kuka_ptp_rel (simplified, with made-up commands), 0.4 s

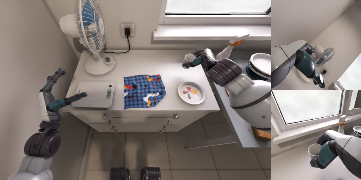R joints 37 57 -19 127 12 -64 102, 701 -320 108, 52 38 -77, 72 -68 15, 53, tips 21 21 153, 30 95 154, 6 93 154. L joints -10 19 13 138 19 5 81, 486 274 184, 74 -67 6, -62 -71 -32, 119, tips 21 13 152, 30 -130 154, 6 -130 154. Torso joints 391. Camera 218 0 576, 52 0 -86, 0 -100 0

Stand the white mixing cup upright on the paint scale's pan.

R: PTP_REL {A1 2.63, A2 1.83, A3 -4.58, A4 5.17, A5 7.06, A6 5.62, A7 -7.41}
R: GRIP(38.2)
L: PTP_REL {A1 -1.82, A2 0.83, A3 1.46, A4 0.26, A5 0.63, A6 1.31, A7 0.80}
SET_torso({t1 -0.9})
